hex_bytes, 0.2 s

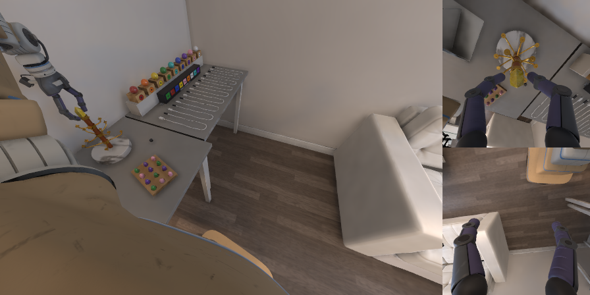R 488 284 -7, 0 100 0, -85 0 53, 126, tips 0 -74 146, 0 74 147. L -543 350 467, 0 100 0, -14 0 99, 39, tips 0 28 146, 0 -28 147. Base. Head 32 50. Camera 586, 0 77 64, 100 0 0

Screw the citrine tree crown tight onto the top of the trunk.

800800800800800800000800800800800800800800800800800800800C738007BF80080084E801800800800800800
